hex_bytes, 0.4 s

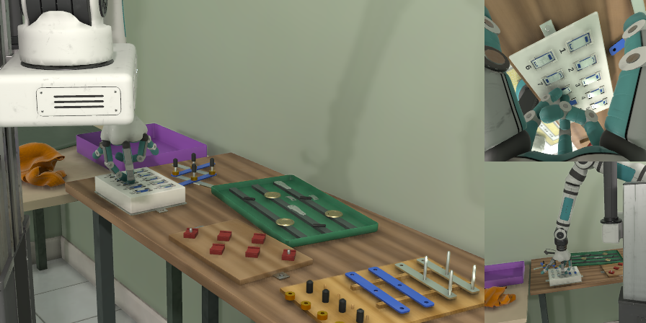R -255 573 1790, 10 99 10, 73 0 -69, 95, tips 0 -126 122, 109 -35 132, -12 -17 94, -12 16 148, -13 -4 146. Camera 634, 0 29 96, 100 -1 0

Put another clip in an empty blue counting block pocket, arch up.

8008008008008008006758008008008008008008008008008008008007E97F4810
